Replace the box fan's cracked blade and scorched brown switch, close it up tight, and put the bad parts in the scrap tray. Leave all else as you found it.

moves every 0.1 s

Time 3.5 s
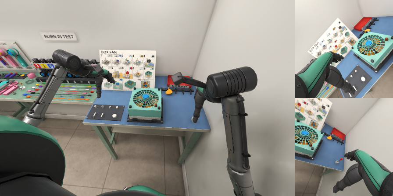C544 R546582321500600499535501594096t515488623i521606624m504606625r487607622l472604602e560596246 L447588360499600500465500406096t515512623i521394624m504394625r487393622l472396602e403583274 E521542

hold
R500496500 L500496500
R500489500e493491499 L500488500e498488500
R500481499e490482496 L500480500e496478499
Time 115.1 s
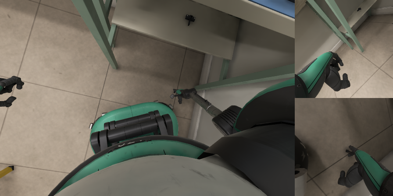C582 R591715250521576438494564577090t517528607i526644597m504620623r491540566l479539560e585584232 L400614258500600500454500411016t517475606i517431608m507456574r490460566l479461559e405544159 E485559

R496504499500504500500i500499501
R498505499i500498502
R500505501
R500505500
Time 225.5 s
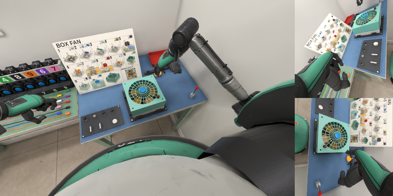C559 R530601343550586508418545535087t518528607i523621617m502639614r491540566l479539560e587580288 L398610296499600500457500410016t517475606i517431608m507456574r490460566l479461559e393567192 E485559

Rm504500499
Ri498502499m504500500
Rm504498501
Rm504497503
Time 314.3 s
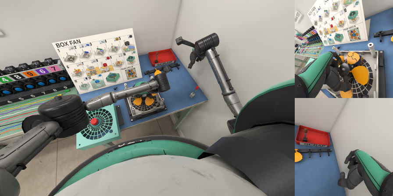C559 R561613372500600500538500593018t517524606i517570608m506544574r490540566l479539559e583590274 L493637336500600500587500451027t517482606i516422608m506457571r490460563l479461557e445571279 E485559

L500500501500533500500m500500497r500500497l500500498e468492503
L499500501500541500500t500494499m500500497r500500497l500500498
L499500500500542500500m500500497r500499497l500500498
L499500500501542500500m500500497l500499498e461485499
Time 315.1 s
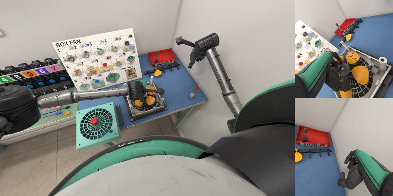C559 R561613372500600500538500593018t517524606i517570608m506544574r490540566l479539559e583590274 L493636337500600500488500401027t517481607i516422608m506456564r490459557l478459552e417560279 E485559

L500501500500543500500m500499499r500499499l500499499
L500502499499542499500r500498499e491470509
L500503498499540499500i501508499
L499502499500533499500t500495499i501507498
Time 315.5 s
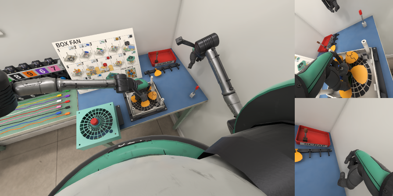C559 R561613372500600500538500593018t517524606i517570608m506544574r490540566l479539559e583590274 L493636337500600500432500426026t516480606i516422608m506455563r490457556l478458551e413547283 E485559

L499502500500525500500t500497500i500504499l500500501e513472513
L499502501500520500500m500500502r500501502l501500502e509489506
L500501501500519500500m500500503l501501502e500511497
L500501500500514499500r500501502l501501502
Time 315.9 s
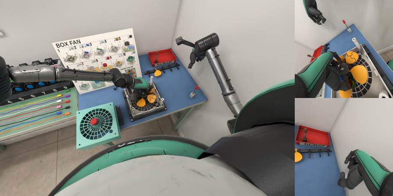C559 R561613372500600500538500593018t517524606i517570608m506544574r490540566l479539559e583590274 L493636338500600501412500453026t516480606i516423607m506455565r490458558l479459552e416542286 E485559

L500501500499507499500
L500501500
Lt501495499i501506499m500500499
Lr500499499l500499499
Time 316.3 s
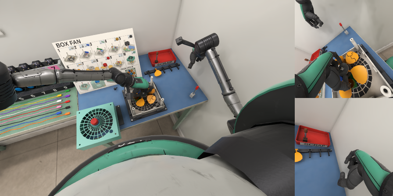C559 R561613372500600500538500593018t517524606i517570608m506544574r490540566l479539559e583590274 L493636337500600500409500458026t516480606i516423607m506455566r490458559l479459553e415545284 E485559

hold
Lm500500498r500499498l500499498
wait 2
Lt500497499i500503499
Lt500501500i500499500m500500501r500500501l500500501
Lt499501500
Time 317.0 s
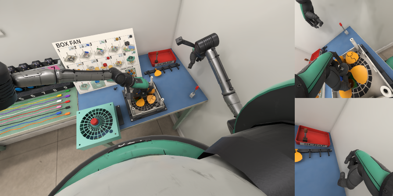C559 R561613372500600500538500593018t517524606i517570608m506544574r490540566l479539559e583590274 L493636337500600500409500458026t516480606i516422607m506455564r490457557l478458552e415545284 E485559

Lt499502501i499498502
L500500501
L501497502i500499502
hold
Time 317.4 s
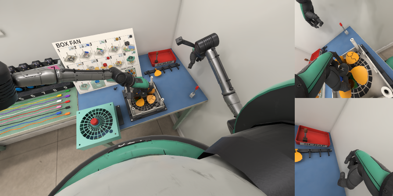C559 R561613372500600500538500593018t517524606i517570608m506544574r490540566l479539559e583590274 L493636338500600500409500458029t516482607i516420610m506455564r490457558l478458552e415545284 E485559

L500498502t500501500
L500499501t500502501i500501499m500501502r500501501l500501501
hold
Lm500500502
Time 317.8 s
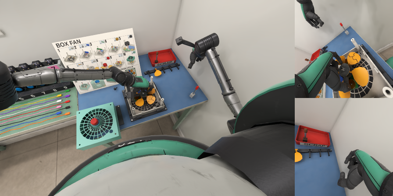C559 R561613372500600500538500593018t517524606i517570608m506544574r490540566l479539559e583590274 L493636338500600500409500458030t516483608i516421609m506456566r490458558l478459553e415545284 E485559

Li500500499r500500501l501500501
Lt500501499m500500503r500501503l501501503
L500499500t501497498i501505499m500501508r500502507l501502506
L500498500
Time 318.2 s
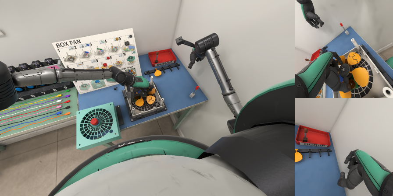C559 R561613372500600500538500593018t517524606i517570608m506544574r490540566l479539559e583590274 L493636338500600500409500458027t516482607i516424608m506457572r490460564l479461558e415545284 E485559

L500498500t500496499i500500499
Lt500496500i499497500l500500501
L500499500
hold
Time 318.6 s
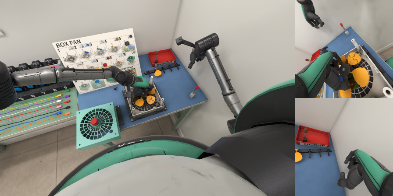C559 R561613372500600500538500593018t517524606i517570608m506544574r490540566l479539559e583590274 L493635338500600500409500458024t516478606i516422608m506457574r490460566l479461559e415544284 E485559

Lt500498500
hold
Lt500502500i500501500
Lt500500499i500503499m500500498r500500499l500500499
Lt500497499i501506499m500500497r500500497l501500497
Lt501495499i501506499m500500497
Lt501495499i501505499m500500497r500500497l501499497
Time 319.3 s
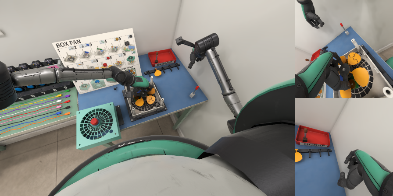C559 R561613372500600500538500593018t517524606i517570608m506544574r490540566l479539559e583590274 L493635338500600500409500458022t516478606i516426607m506457572r490460563l479461557e415544284 E485559

Lm500500497r500500497l501499497
Lm500500497l500500498
Lt500498499i500502499m500500499r500500499l500501500
L500500499500501500500t499500500i499500500m500500502r500500502l500500502
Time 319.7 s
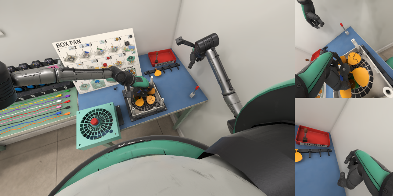C559 R561613372500600500538500593018t517524606i517570608m506544574r490540566l479539559e583590274 L493635338500600500409500458022t517478606i517426607m506457568r491460560l479461555e415544284 E485559

Lt499501500i500499500
Lt499502501i500498500l500500501
L500499500t500504502i500496501m500500501r500500501l500500501
Lt500505501m500500502r500500502l500500502
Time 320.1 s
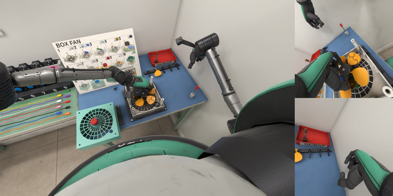C559 R561613372500600500538500593018t517524606i517570608m506544574r490540566l479539559e583590274 L493635338500600500409500459025t516480607i516424607m506457571r491460563l479461556e415545284 E485559

Lm500500503
Lt499503500i499499500r500500502l500500502
hold
Lt500501500r499500501
Lm500500501
Lr500500501
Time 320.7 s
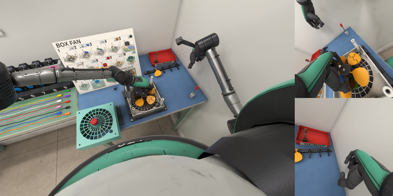C559 R561613372500600500538500593018t517524606i517570608m506544574r490540566l479539559e583590274 L493635338500600500409500459031t516484608i516421608m506457574r490460566l478461559e415545284 E485559

Li500501500
Lt501496499i501505500
L500499500
Li500504500
Lt500496500i500505500
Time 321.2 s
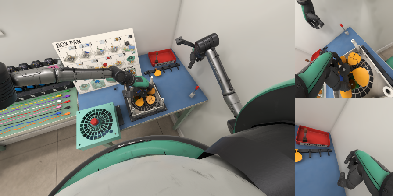C559 R561613372500600500538500593018t517524606i517570608m506544574r490540566l479539559e583590274 L493635338500600500409500459024t517481607i516427608m506457574r490460566l478461559e415544284 E485559

Lt500496500i501505500
Li500501500
Lt500501499i501502499
Lt500498499i501505498m500500498r500500498l500500499
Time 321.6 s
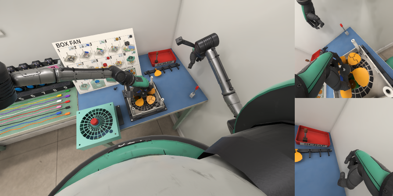C559 R561613372500600500538500593018t517524606i517570608m506544574r490540566l479539559e583590274 L493635338500600500409500459022t517479607i517427608m506457574r490460566l478461559e415544284 E485559

Lt500496498i501507497m500500497r500500497l501500497
Lt500495499i501507497m500500497r500500497
Lt500494498i501508497m500500497r500500497l501499497
Lm500500497r500500497
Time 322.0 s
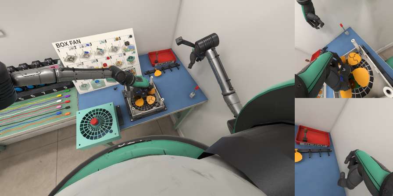C559 R561613372500600500538500593018t517524606i517570608m506544574r490540566l479539559e583590274 L493635338500600500409500459022t517480607i517428608m506457570r490460562l479460556e415544284 E485559

Lm500500497r500500497l500500498
Lm500500497r500500497l500500498
Ri500501500
R493500494501498499500t499494500i499506500 L499496499m500500497r500499497l500499498
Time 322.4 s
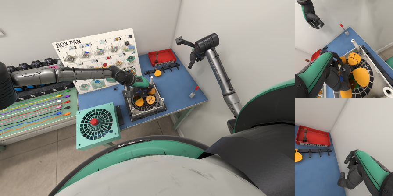C559 R561613371501600500538500593018t517524607i517570608m506544574r490540566l479539559e583590274 L493635338500600500409500459022t517480607i517428608m506457567r491460559l479460553e415544284 E485559

R482501485503495499500t498489503i498510503 L499491499
R470503475504493498500t499491503 L499487499m500500497l500499498
R461504467505491497500i499505502 L500486499m500499498r499499499
R458504464506490496500 L499481500
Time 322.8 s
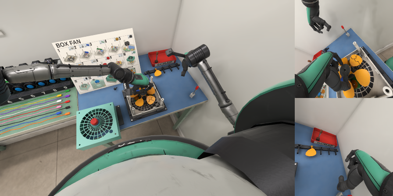C559 R548614360504600507527492596033t515514609i515580611m506544574r490540566l479539559e583593266 L493630338500600500409500459023t517480607i517428608m506456564r490459557l478459551e414542284 E485559

R457505463506489496500 L499473500e495481501
R458506464506489497500 L491469497m500499499r500498499
R458506464506490497500e501502480 L478470491500501500500
R458505464505490497500 L464478486500502500500
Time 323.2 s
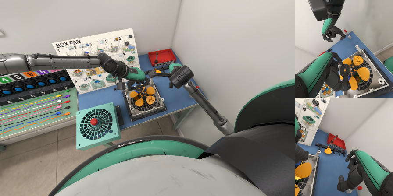C559 R530616345507598518511482598033t515514610i515580611m506544574r490540566l479539559e583594255 L487617336501600501408501460023t517480607i517428608m506455563r490457556l478459551e407533282 E485559

R457505464505489497500 L454489482500502500500
R458506465505489497500 L450497481499503500500e463498468
R461508467506490497500 L449499480499503500500
R469512474505492498500 L450499481
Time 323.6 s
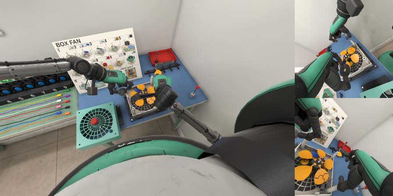C559 R513618331508596527495473596033t515514610i515580611m506544574r490540566l479539559e581595249 L466615327501600501407501463023t517480607i517428608m506455563r490457556l478459551e392532268 E485559

R479517483502495499500 L450499481500502500500
R486521492 L450499481500503500500e476501461
R491522497 L450499480499503500500e480499462
R496516499500500500500 L450499481499503501500e483498463
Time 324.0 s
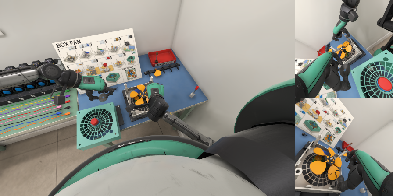C559 R507627328508596528492472596033t515514610i515580611m506544574r490540566l479539559e579596246 L445615318501600501406501466023t517480607i517428608m506455563r490457556l478459551e381533251 E485559

R499508499 L450500481499503501500e486500464
R500502500 L450499481e489501465
L451498481500502500500e491498466
L457499484500502500500
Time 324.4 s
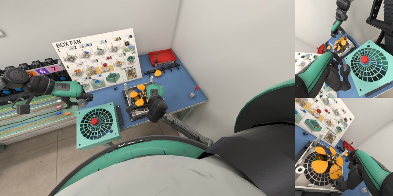C559 R507628328508595529492472596033t515514610i515580611m506544574r490540566l479539559e579596246 L423614310501600501405501469023t517480607i517428608m506455563r490457556l478459551e375532235 E485559

L467500487499502500500
L480500492
L491500497
hold
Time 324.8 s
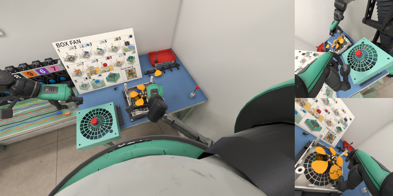C559 R507628328508595529492472596033t515514610i515580611m506544574r490540566l479539559e579596246 L416614307501600500404501471023t517480607i517428608m506455563r490457556l478459551e375532229 E485559

hold
hold
R500501500
R499508499500504500500
R498516499500507500500e490503498
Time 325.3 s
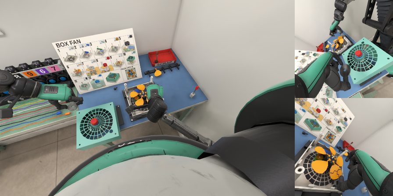C559 R507629328508596528494472596033t515514610i515580611m506544574r490540566l479539559e577597245 L416614307500600500404500471023t517480607i517428608m506455563r490457556l478459551e374532230 E485559

R498518499500506500500
R499516500500503500500
R499514499
R500512500500501500500
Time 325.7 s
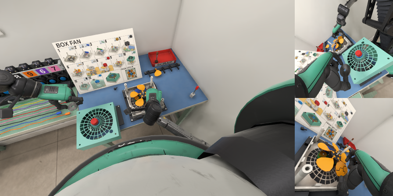C559 R506637327510596528500472596033t515514610i515580611m506544574r490540566l479539559e575597245 L416614307500600500404500471023t517480607i517428608m506455563r490457556l478459551e375532230 E485559

R500507500
hold
R500500500
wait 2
R500500499t501504497i501495497
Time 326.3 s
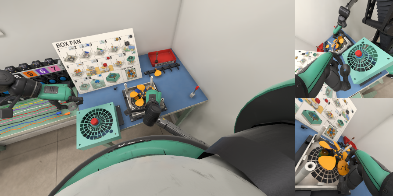C559 R506638327510596528500472596033t515514609i515580610m506544574r490540566l479539559e574598245 L416614307500600500404500471023t517480607i517428608m506455563r490457556l478459551e375532230 E485559

R499500499
Rt501504498i501496498
Rt499500500i500501500
Rt499502501i500498500m500500498r500501499l500500499
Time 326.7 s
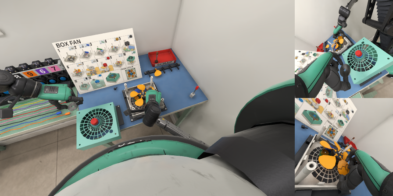C559 R506639327510596528500472596029t516516607i516578608m506544574r490540566l479539559e574598244 L416614307500600500404500471023t517480607i517428608m506455563r490457556l478459551e375532230 E485559

Rm500500497r500500497l500500497
Rt501504498i501496498m500500497l501500497
Rt501504498m500500497r500500497
Rt501505498i501495499m500500497r500500497l501501498
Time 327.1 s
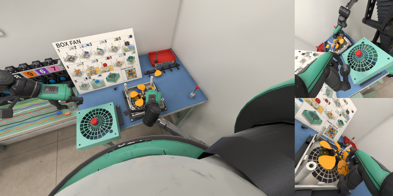C559 R506639327510596528500472596027t516518607i516576607m506544570r490540562l479539556e574598244 L416614307500600500404500471023t517480607i517428608m506455563r490457556l478459551e374532230 E485559

Rm500500497l500500498
Rm500500497r500500497l500500498
R500500500499500501500m500500497r500501498l500500498
R500500501493501502500
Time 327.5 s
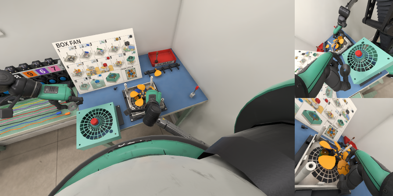C559 R506639327509596526501474597027t516518607i516576608m506544566r490540559l479540553e574598244 L416614307500600500404500471023t517480607i517428608m506455563r490457556l478459551e374532230 E485559

R500499501488501503500
R499498501491500503500m500501499r499501499l500501499
hold
R500498500499500500500
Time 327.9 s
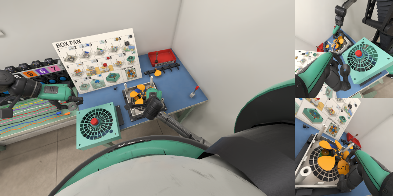C559 R506639327507599516502484599027t516518607i516576608m506545565r490541558l478541553e573598246 L416614307500600500404500471023t517480607i517428608m506455563r490457556l478459551e374532230 E485559

R500497500
R500496500
R500495500
R500495500
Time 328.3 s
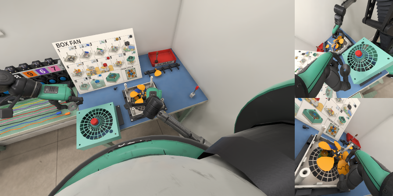C559 R506637327507599515502485599027t516518607i516576608m506545565r490541558l478541552e573598246 L416614307500600500404500471023t517480607i517428608m506455563r490457556l478459551e374532230 E485559

R500494500
R500492500
R499491499
R499490499
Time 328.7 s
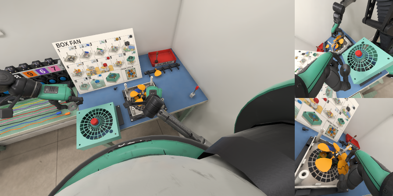C559 R506634327507599515502485599027t517518607i516576608m506545565r490541558l478541552e572598246 L416614307500600500404500471023t517480607i517428608m506455563r490457556l478459551e375532230 E485559

R500489500
hold
R500498500
hold
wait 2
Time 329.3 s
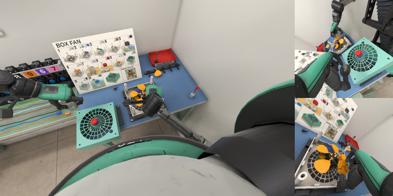C559 R506631327507599515502485599027t517518607i516576608m506545565r490541558l478541552e572598246 L416614307500600500404500471023t517480607i517428608m506455563r490457556l478459551e375532230 E485559

R500487500
R500475500e500501506
R501468502500499500500
R504469506500500500500
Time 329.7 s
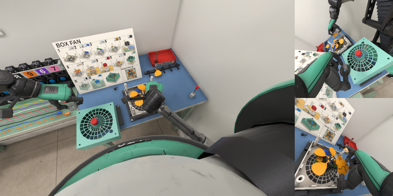C559 R506623327507599515502485599027t517518607i516576608m506545565r490541558l478541552e571599248 L416614307500600500404500471023t517480607i517428608m506455563r490457556l478459551e375532230 E485559

R511476518500505500500
R519485531500509500500
R525492540500512500500
R528496544500513500500
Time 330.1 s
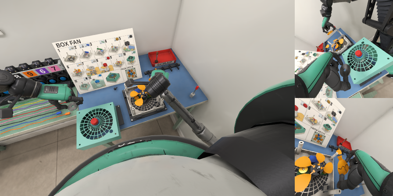C559 R513615339508599514513485598027t517518607i516576608m506545565r490541558l478541552e568599255 L416614307500600500404500471023t517480607i517428608m506455563r490457556l478459551e375532230 E485559

R530499546500513500500
R530499546501513500500
R530498546501514500500 Lt499494498i502508498
R529498546501514500500e493493531
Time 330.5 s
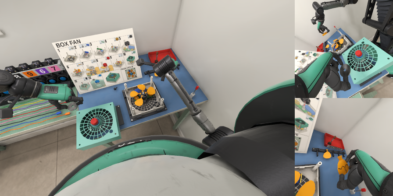C559 R526615358511599512532485594027t517518607i516576608m506545565r490541558l478541552e563598266 L416614307500600500404500471023t517480607i517428608m506455563r490457556l478459551e374532230 E485559

R529499546501513500500
R530499546501513500500
R530499546501513500500
R530499546501513500500
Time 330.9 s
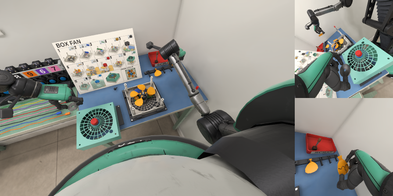C559 R538616378513599510550485586027t517518607i516576608m506545565r490541558l478541552e560594280 L416614307500600500404500471023t516479607i518428609m506455563r490457556l478459551e374532230 E485559

R530499545501513500500
R529498543501513500500
R524498536501511500500
R518499526501508499500
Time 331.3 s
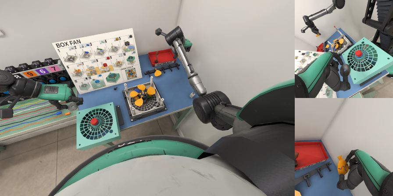C559 R550615396514599507564485575027t517518607i516576608m506545565r490541558l478541552e556585294 L416614307500600500404500471023t516479607i518428609m506455563r490457556l478459551e375532230 E485559

R510500514501504499500
hold
hold
hold
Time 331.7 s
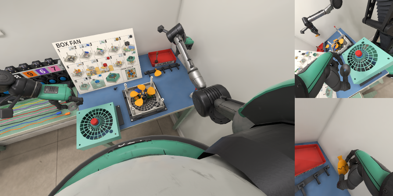C559 R552615400515599507567484573027t517518607i516576608m506545565r490541558l478541552e555583297 L416614307500600500404500471023t516479607i518428609m506455563r490457556l478459551e375532230 E485559

B501499505
B504494519
B508489537
B512485551
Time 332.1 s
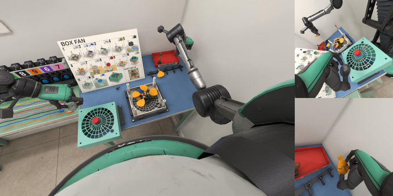C559 R552615400515598508567484573027t517518607i516576608m506545565r490541558l478541552e556583298 L416614307501600500404501471023t516479607i518428609m506455563r490457556l478459551e375532230 E485559

B513483556
Lt501494498i500508498 B512484552
B510488541
B506494523
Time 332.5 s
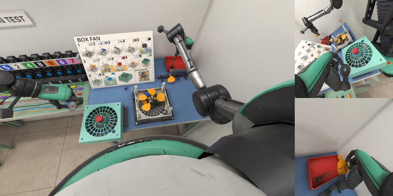C560 R552616399515599507567484573027t517518607i516576608m506545565r490541558l478541552e554583297 L416614307500600500404500471023t517479607i517428609m506455563r490457556l478459551e374532229 E485559

hold
hold
hold
L501499500
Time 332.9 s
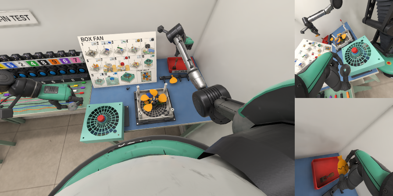C559 R552615400516598508567484573027t517518607i516576608m506545565r490541558l478541552e555583298 L416614307501600500404501471023t517479607i517428609m506455563r490457556l478459551e375532230 E485559

hold
hold
hold
hold
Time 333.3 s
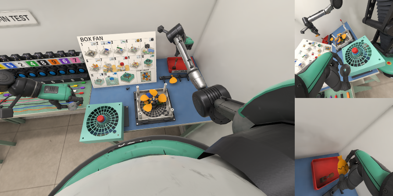C559 R552616400515599507567484573027t517518607i516576608m506545565r490541558l478541552e555583297 L416614307500600500404500471023t517479607i517428609m506455563r490457556l478459551e374532230 E485559

hold
R502499500
R513500505
R525501510
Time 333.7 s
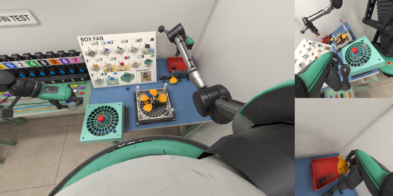C559 R554615400516599507567484573027t517518607i516576608m506545565r490541558l478541552e556583298 L416614307500600500404500471023t517479607i517428609m506455563r490457556l478459551e375532230 E485559

R534508514
R536516515
R527528511
R515536505
